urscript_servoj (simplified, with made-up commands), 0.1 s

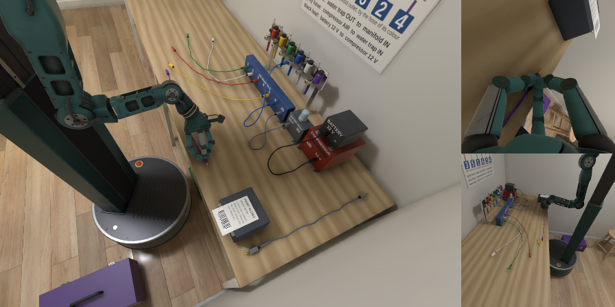R joints -27 -18 115 -27 -64 142, 369 -29 791, 31 -70 -64, -66 -65 39, 0, tips 0 -10 148, 1 0 144, -9 5 149. Torso joints 671. Base. Camera 441 -419 1432, 3 55 -84, 99 9 9
servoj([-0.4729, -0.3142, 2.0043, -0.4727, -1.1135, 2.4817])
rq_move(255)
set_thumb([0.000, -0.010, 0.148])
set_index([0.001, 0.000, 0.144])
set_middle([-0.009, 0.005, 0.149])
set_torso([0.671])
set_base([0.000, 0.000, 0.0000])

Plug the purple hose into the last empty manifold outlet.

servoj([-0.4929, -0.2668, 2.0910, -0.3953, -1.2406, 2.3415])
rq_move(194)
set_thumb([0.000, 0.018, 0.128])
set_index([-0.024, -0.014, 0.117])
set_middle([0.028, -0.015, 0.110])
set_base([0.000, 0.000, 0.0005])
